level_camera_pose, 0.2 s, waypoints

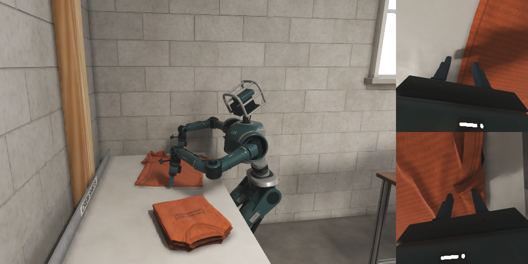R -137 695 2132, -10 100 0, 4 0 100, 42. L -160 698 1592, -18 98 0, 1 0 100, 49. Base. Camera 1527, 0 23 97, 100 0 0
R466674783490600500504500600042 L460675648482598500501500600049 B500500500

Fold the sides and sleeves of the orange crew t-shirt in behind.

R466676783 L460677648482598500501500600049
